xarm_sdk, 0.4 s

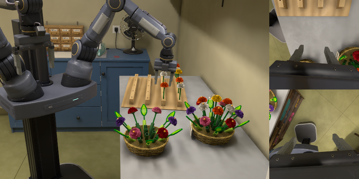R 389 -216 1204, 0 0 -100, 0 -100 0, 110. L 448 419 1008, -7 -4 -100, 79 61 -7, 62. Base. Camera 1312 -613 1512, -67 64 -38, 69 73 2
right.set_servo_cartesian([389.5, -216.5, 1203.7, -180.0, 0.1, -0.1])
right.set_gripper_position(850)
left.set_servo_cartesian([448.5, 418.8, 1007.5, -175.8, -0.7, 127.6])
left.set_gripper_position(482)
base.move(0.0, 0.0, 0.0)

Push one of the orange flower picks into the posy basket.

right.set_servo_cartesian([389.4, -216.3, 1203.8, -180.0, 0.1, -0.1])
left.set_servo_cartesian([384.7, 504.2, 1002.5, -178.6, -9.0, 130.6])
